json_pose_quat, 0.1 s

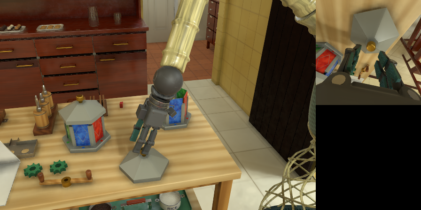R 763 66 103, 38 9 -92, -27 96 -2, 49. Camera 682 757 641, 3 -87 -50, -100 -3 0
{"arm": {"position": [0.763, 0.066, 0.103], "rotation": [0.198, -0.136, 0.970, 0.020], "gripper": 0.049}}

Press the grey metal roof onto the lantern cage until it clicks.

{"arm": {"position": [0.762, 0.065, 0.083], "rotation": [0.198, -0.137, 0.970, 0.020]}}
